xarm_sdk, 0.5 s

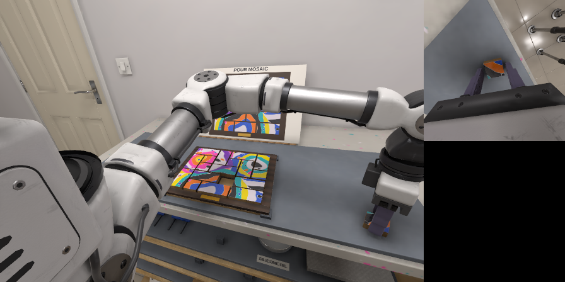R 556 -385 34, -1 1 -100, -93 37 1, 48. Base. Camera 194 -193 389, 81 35 -47, 35 -93 -9
arm.set_servo_cartesian([556.2, -385.0, 34.0, 179.2, 0.5, -111.9])
arm.set_gripper_position(374)
base.move(0.0, 0.0, 0.0)

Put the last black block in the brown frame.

arm.set_servo_cartesian([556.2, -385.1, 38.9, 179.3, 0.5, -111.9])
arm.set_gripper_position(246)
base.move(-0.1, 0.0, 0.0)
